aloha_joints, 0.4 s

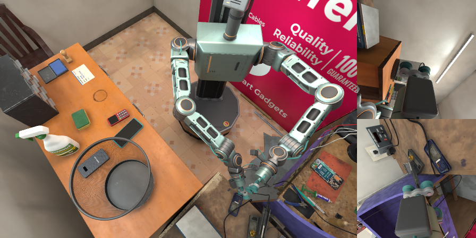R joints 90 -2 76 56 28 22 24, 772 108 794, 76 38 -53, -47 -24 -85, 40. L joints 110 30 54 83 -22 12 23, 768 73 1005, 76 -65 4, 0 6 100, 40. Torso joints 496. Camera 845 -197 1821, -40 -3 -91, -7 100 -1
[1.915, 0.516, 0.938, 1.444, -0.387, 0.201, 0.395, 1.00, 1.569, -0.029, 1.335, 0.972, 0.480, 0.376, 0.420, 1.00, 0.496]

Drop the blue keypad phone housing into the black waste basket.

[1.915, 0.516, 0.938, 1.445, -0.387, 0.202, 0.394, 1.00, 1.447, -0.181, 1.266, 0.605, 0.363, 0.221, 0.335, 1.00, 0.496]
